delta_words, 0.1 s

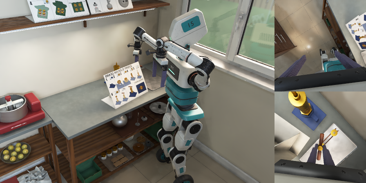R 43 1045 2194, 0 100 0, 26 0 97, 21. L 175 769 1403, 0 100 0, -33 0 95, 128. Base. Camera 1222, 3 52 85, 100 -5 0

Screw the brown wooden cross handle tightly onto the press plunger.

R left 32 up 22 near 9 ccw 26 close 21 L right 0 B500500500
